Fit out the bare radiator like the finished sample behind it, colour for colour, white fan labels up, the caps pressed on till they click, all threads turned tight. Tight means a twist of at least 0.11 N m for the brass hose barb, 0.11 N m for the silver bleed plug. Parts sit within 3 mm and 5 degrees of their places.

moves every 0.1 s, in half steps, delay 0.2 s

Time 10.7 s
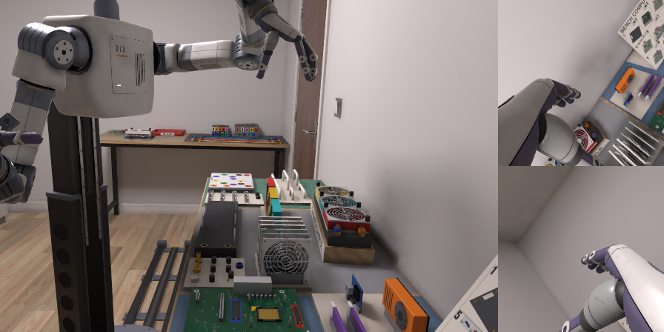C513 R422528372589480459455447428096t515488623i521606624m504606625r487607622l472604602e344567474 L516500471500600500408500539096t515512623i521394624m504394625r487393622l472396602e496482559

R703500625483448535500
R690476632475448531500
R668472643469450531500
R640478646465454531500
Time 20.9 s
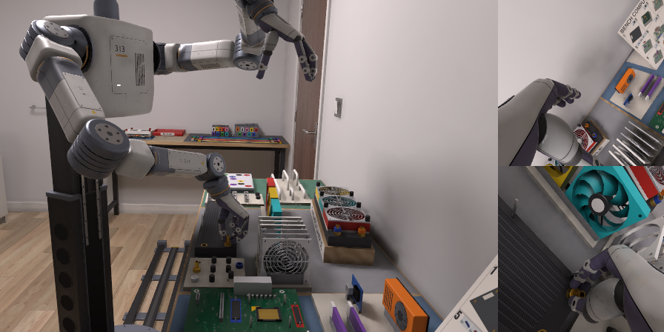C513 R485616501481597488596521519008t515533624i524556625m506557624r490543556l478542551e420541440 L516500471500600500408500539096t515512623i521394624m504394625r487393622l472396602e496482559

Rt500498500i499502500m499502500
Rt500496500i500504500m500504500
Rt500493500i500511500m500509501r500499502l500499501
Rt500493500i500512500r500498504l500498504
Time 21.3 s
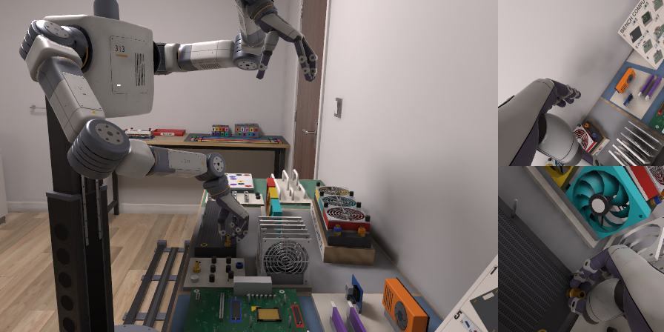C513 R485616501481597488596521519013t515531624i524558625m506559624r490543556l478542551e420541440 L516500471500600500408500539096t515512623i521394624m504394625r487393622l472396602e496482559

Rt500496500i500508500r500497505l500499503
R500500498t501500500i500501500r500499506l501499505
R500500498502500496500t500502500m501500500
R498500496509500486500r500501503l500500503
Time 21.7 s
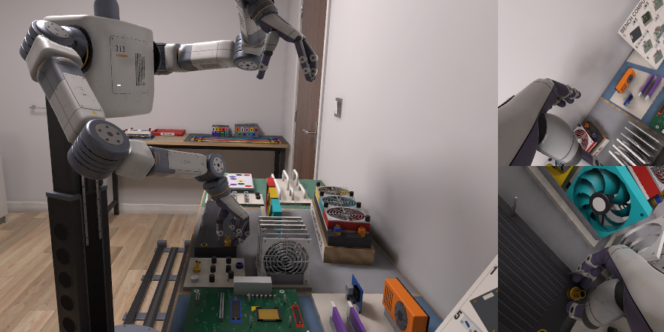C513 R485616501481597488596521519027t515525624i524568625m506567625r490540562l478540555e420541440 L516500471500600500408500539096t515512623i521394624m504394625r487393622l472396602e496482559

R494500494515500475500r500500502l500500502
R490502494515500473500
R492500496513500477500r500499501
Rl500500501
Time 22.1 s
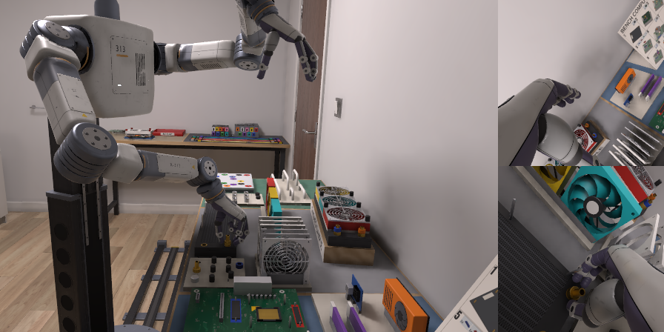C513 R484617500495600497598506521025t515527624i524567625m507567625r490541565l478539559e411544435 L516500471500600500408500539096t515512623i521394624m504394625r487393622l472396602e496482559

Rr500500501
hold
hold
Rt500505500i500495500m500495500
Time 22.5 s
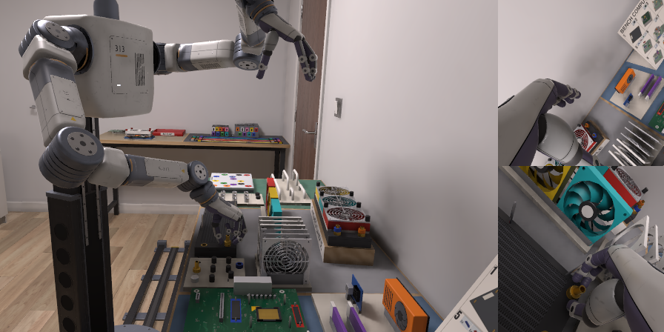C513 R484617500500600500598500521025t515527624i524567625m507567625r490540566l478539559e408545434 L516500471500600500408500539096t515512623i521394624m504394625r487393622l472396602e496482559

hold
Rt500505500i500494500m500495500
Rt500499500i500494500m500495500
Rt500499500i500496500m500495500
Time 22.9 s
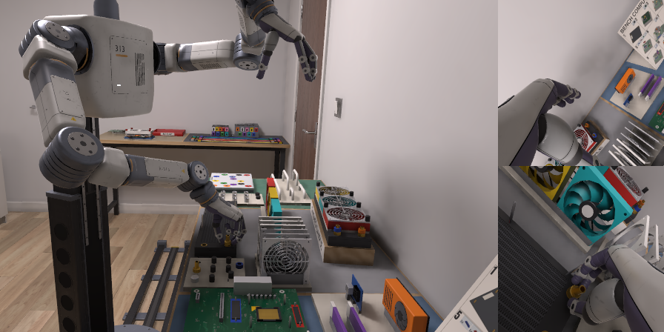C513 R484617500500600500598500521016t515531625i524562626m507562625r490540566l478539559e408545434 L516500471500600500408500539096t515512623i521394624m504394625r487393622l472396602e496482559

Ri500500499m500494500
Rt500502499i500497499m500499499
Rt501510497i499494498m499497498r500500499l501500499
Rt502516495i498490497m499494496r500500497l501500497
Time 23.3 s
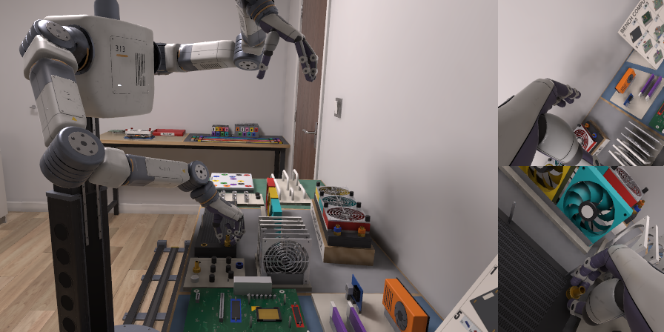C513 R484617500500600500598500521015t515529625i524561625m507558626r490540566l478539559e408545434 L516500471500600500408500539096t515512623i521394624m504394625r487393622l472396602e496482559

Rt501516496m499493497
Ri498490497r500500497l501500497
R500502500t502515496r500500497
R500504500500516500500r500500497l500500498e498510508
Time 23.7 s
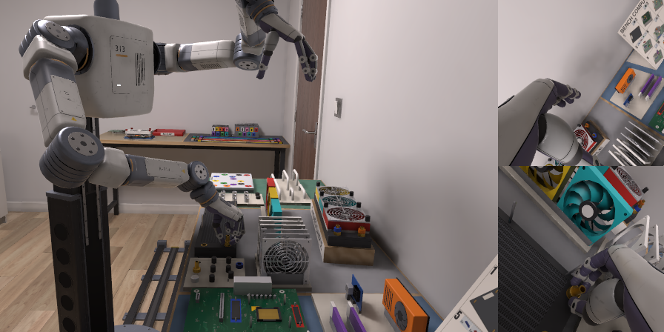C513 R484617500500600500598500521011t514532624i524560626m506556625r490540563l479540556e408545434 L516500471500600500408500539096t515512623i521394624m504394625r487393622l472396602e496482559

R500504500500554500500r500500497l500500498
R500504500500582500500t503517494i498489496m500494497r500500497l500500498
R500504500500594500500t503519494i498488496m500493497l500501498e495558576
R500504500500596500500t504521493r500501498l500501498
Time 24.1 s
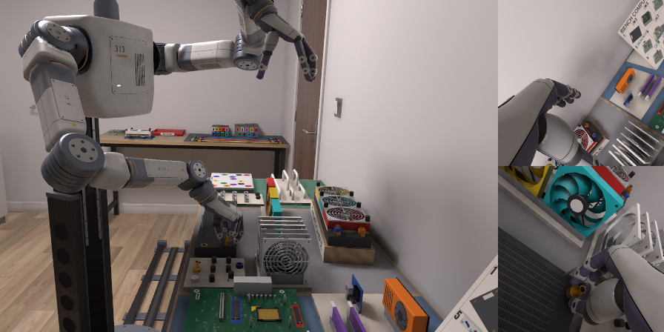C513 R484617500500600501599500488011t514532624i524559626m506556625r491540559l479540554e406552441 L516500471500600500408500539096t515512623i521394624m504394625r487393622l472396602e496482559

R502504502498596500500
R502504502498596500500r499501499l500501499e520534599
R502504500500598500500t506521493r499501499l500501499
R502504500500596500500
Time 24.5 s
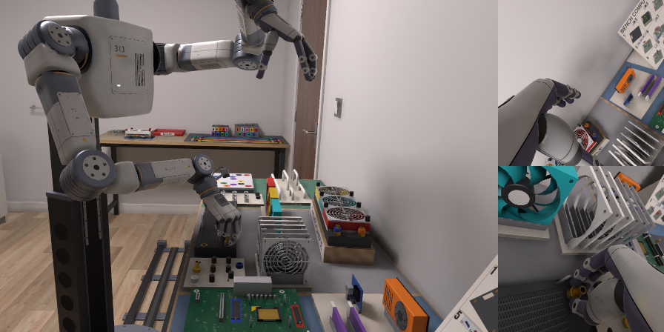C513 R484617500500600500568500427010t512532624i524558625m506556625r490541557l479541552e408561460 L516500471500600500408500539096t515512623i521394624m504394625r487393622l472396602e496482559

R502504502500596500500e538502592
R504504502498578502500m500492496r500501499e545488562
R504504500498542502500
R504504500
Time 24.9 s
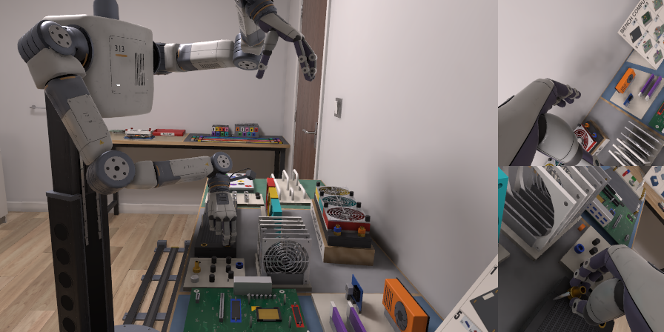C513 R484617501500600500509500400010t512532624i524558625m506557625r490542556l478542551e415562477 L516500471500600500408500539096t515512623i521394624m504394625r487393622l472396602e496482559

Rt508521493i497489496r500501500
hold
Rt504512497i499494498m500495498
R504502500500496498500t500501500i500499500m500499500r500499500
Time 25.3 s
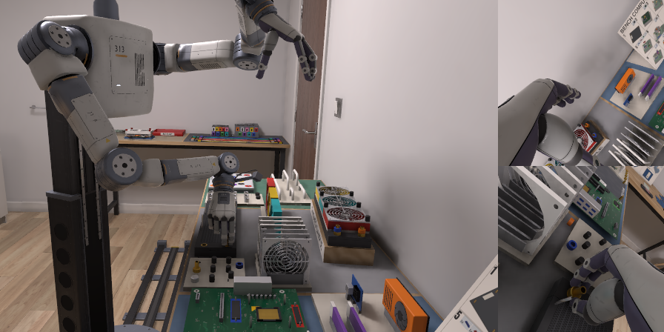C513 R484617501499600500504500400011t513532624i524558626m506557625r490543556l478542551e416562478 L516500471500600500408500539096t515512623i521394624m504394625r487393622l472396602e496482559

R504500500500476498500t499498500i500502500m500502500
R504500500500444500500t500497500i500504500m500504500
R504500500500418500500t501495500i500507500m500508500r500500502l500499501e479492419
R502500500502410500500t502496500i500506500m500508500r500499502l500499504
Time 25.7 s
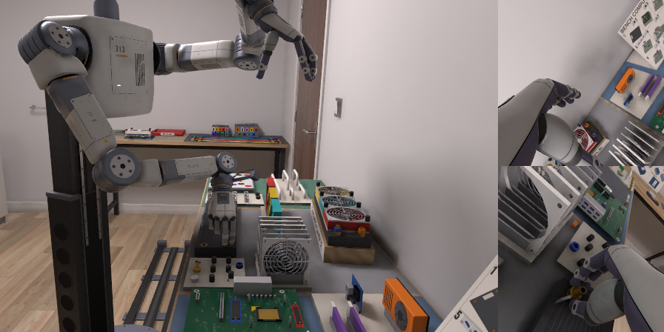C513 R484617501500600500523500403016t512529624i524561626m506559625r490542556l478542551e414562473 L516500471500600500408500539096t515512623i521394624m504394625r487393622l472396602e496482559

R500500498502410500500t502500500m500505500r500499506l500499503
R498500498500410500500t502502500i500501500m500501500r500499504l501499505e480470405
R498498500500408500500l500500503
R500500500500410500500r500500502l500500503
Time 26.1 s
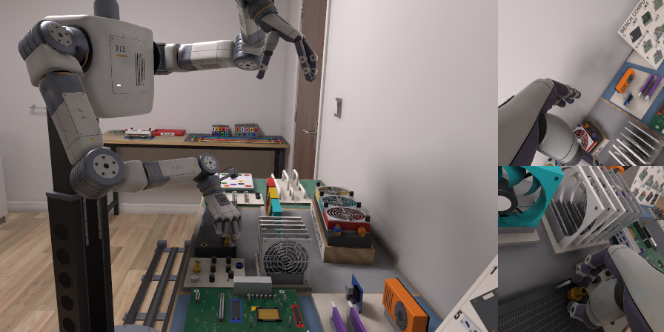C513 R484617500500600500579500438024t514527624i524566626m506566625r490541561l478540555e410557454 L516500471500600500408500539096t515512623i521394624m504394625r487393622l472396602e496482559

R500500500502410500500r500500502e497448420
R500500498502410500500r500500502
R502498498502426500500r500500502l501500501
R502498498502462500500r500500502
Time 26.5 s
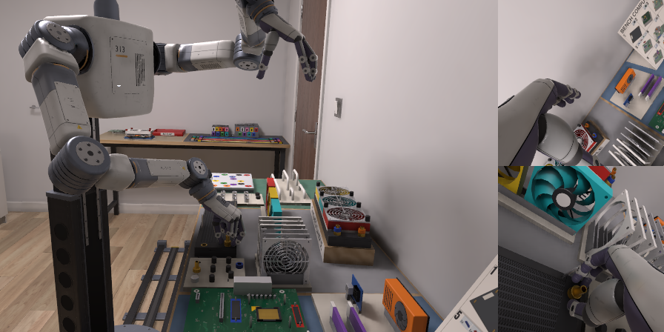C513 R484617500500600499600500500023t515528624i524566626m506566625r490540564l478540558e409547437 L516500471500600500408500539096t515512623i521394624m504394625r487393622l472396602e496482559

R502498500l500499501
Rl500499501
hold
Rt500505500i500494500m500495500
